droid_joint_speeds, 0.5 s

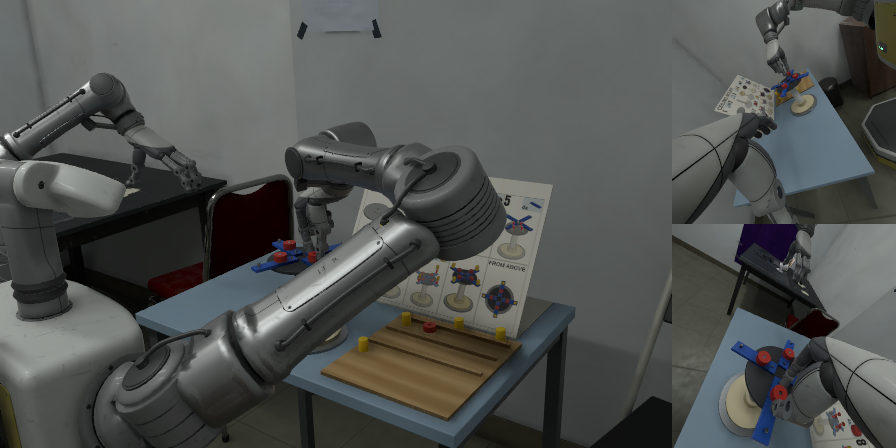R joints 116 61 -83 116 118 -50 7, 538 -10 187, -1 -1 -100, 31 95 -1, 9, tips 16 32 134, 16 67 135, 7 48 68, -11 45 61. L joints 81 99 -47 95 136 -91 -39, 509 448 235, 0 0 -100, -36 93 0, 104, tips 6 35 118, 25 -136 118, 7 -137 118, -12 -138 114. Torso joints 474. Base. Camera -252 -830 611, 68 66 -31, 68 -73 -5

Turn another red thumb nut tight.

[0.62, -0.25, -0.62, 0.30, -0.88, -0.41, 2.66, 1.00, 0.000, -0.002, 0.001, 0.002, -0.001, -0.001, 0.000, 0.000, 0.000, 0.000, 0.004, -0.001, 0.00, 0.00, 0.00, -0.01, 0.00, -0.01, 0.00, 0.00, 0.000, 0.000, 0.000, 0.000, 0.000, 0.000, 0.000, 0.000, 0.000, 0.000, 0.000, 0.000, -0.002, 0.000, 0.000, 0.000]
